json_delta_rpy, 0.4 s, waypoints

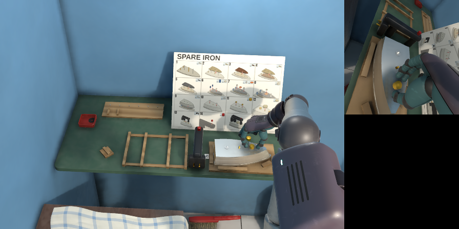R 392 -276 922, 0 -1 -100, 88 47 0, 26, tips 15 26 124, 24 67 125, 7 67 125, -10 40 66, -22 39 59. Base. Camera -202 623 2014, 56 -48 -67, -66 -75 0

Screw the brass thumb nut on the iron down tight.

{"arm": {"position": {"x": -1.2, "y": -0.4, "z": -0.5}, "rotation": {"roll": 0.5, "pitch": 0.0, "yaw": 60.5}, "grip": 0.20, "thumb": {"thumb_x": 0.0, "thumb_y": 5.0, "thumb_z": 0.0}, "index": {"index_x": 0.0, "index_y": -5.0, "index_z": 0.0}, "middle": {"middle_x": 0.0, "middle_y": -5.0, "middle_z": 0.0}, "ring": {"ring_x": 0.0, "ring_y": 0.0, "ring_z": 0.1}, "little": {"little_x": 0.4, "little_y": -0.2, "little_z": -0.6}}}
